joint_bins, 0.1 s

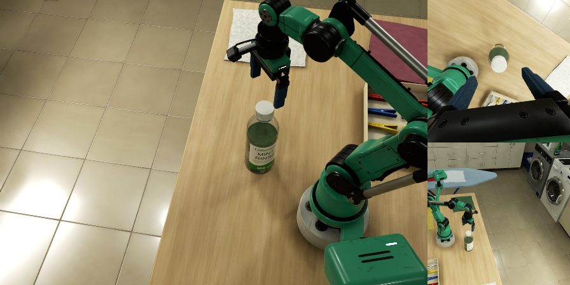R joints 35 -26 73 0 90 108, 169 -118 1085, 0 -1 -100, 61 -80 1, 76. Camera 142 503 1756, 12 -57 -81, -98 -18 -2

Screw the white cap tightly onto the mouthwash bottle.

128 129 126 128 128 128 255
